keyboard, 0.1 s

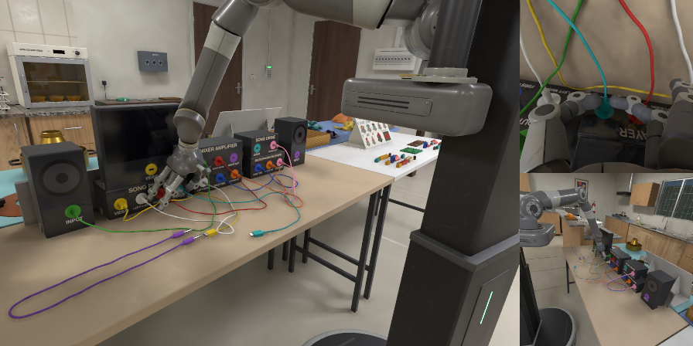R -248 393 925, -19 95 24, -63 7 -77, 13, tips 0 -21 158, 30 111 168, 0 16 159, -30 111 167. Base. Camera 437, 1 32 95, 100 -4 0

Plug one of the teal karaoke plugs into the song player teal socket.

> d1 s1 z15 index 0 2 -2
